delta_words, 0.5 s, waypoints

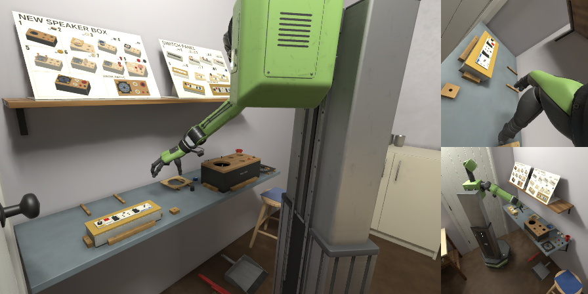R -227 374 950, -23 93 28, -90 -10 -42, 96, tips 15 -12 123, 24 106 124, 6 106 125, -10 40 66. Base. Camera 1271, 1 25 97, 100 -3 0

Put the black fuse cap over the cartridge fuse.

R left 2 near 1 tipaway 0t500500500i500500500m500500500r500500499 B500500490
